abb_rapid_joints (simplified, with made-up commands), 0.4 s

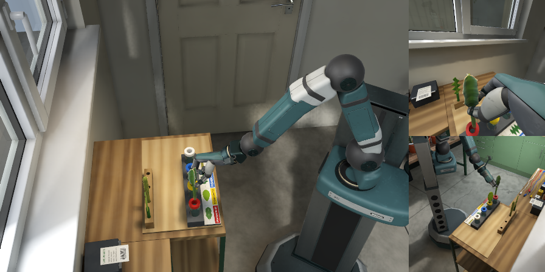R joints 61 17 131 -20 54, 346 -450 214, 62 -13 -77, -20 -98 0, 0, tips 15 36 124, 16 57 126, 7 45 64. Torso joints 710. Base. Camera 1089 18 1358, -60 -35 -72, -50 87 0
MoveAbsJ [61.4,16.9,131.2,-20.0,53.7], v10, fine, tool0;
g_MoveTo 0.0;
Set_thumb [15.5,36.2,124.1];
Set_index [16.0,57.3,125.8];
Set_middle [6.8,44.6,64.3];
Set_torso [710.2];
Set_base [0.0,0.0,0.0];

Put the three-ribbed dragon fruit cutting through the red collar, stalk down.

MoveAbsJ [61.4,17.8,131.9,-22.2,56.1], v30, fine, tool0;
Set_thumb [15.8,40.1,123.1];
Set_index [16.7,52.7,124.5];
Set_middle [6.8,44.1,67.3];
Set_base [0.2,0.0,0.0];
